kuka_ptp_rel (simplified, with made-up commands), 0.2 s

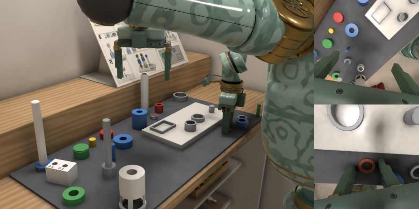R joints 108 -5 -130 111 101 -55 102, 307 16 23, 0 0 -100, 45 -89 0, 48. L joints 131 69 -117 126 137 -105 37, 370 303 235, 0 -2 -100, -77 -64 2, 110. Torso joints 353. Base. Camera -264 810 483, 70 -61 -38, -66 -75 1

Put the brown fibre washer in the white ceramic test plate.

R: PTP_REL {A1 -0.08, A2 -0.06, A3 -0.07, A4 0.04, A5 -0.20, A6 0.05, A7 0.18}
L: PTP_REL {A1 0.01, A2 0.01, A3 0.00, A4 0.11, A5 -0.03, A6 0.02, A7 0.09}
